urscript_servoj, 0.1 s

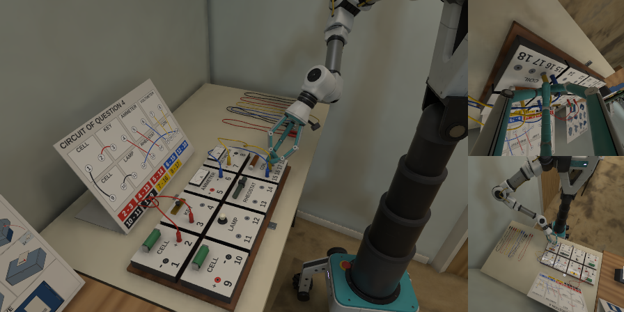R joints 54 59 -116 120 -19 -30 47, 426 -72 85, 48 51 -71, 3 80 60, 11, tips 0 -1 198, 12 7 196, 18 -10 178. Torso joints 518. Base. Camera 444 753 711, 9 -79 -60, -99 -12 0
servoj([0.9349, 1.0370, -2.0274, 2.0972, -0.3354, -0.5271, 0.8242])
rq_move(239)
set_thumb([0.000, -0.001, 0.198])
set_index([0.012, 0.007, 0.196])
set_middle([0.018, -0.010, 0.178])
set_torso([0.518])
set_base([0.000, 0.000, 0.0000])

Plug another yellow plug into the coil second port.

servoj([0.9354, 1.0350, -2.0284, 2.0979, -0.3335, -0.5295, 0.8232])
rq_move(255)
set_thumb([0.000, -0.002, 0.197])
set_index([0.002, 0.001, 0.192])
set_base([0.000, 0.000, 0.0001])
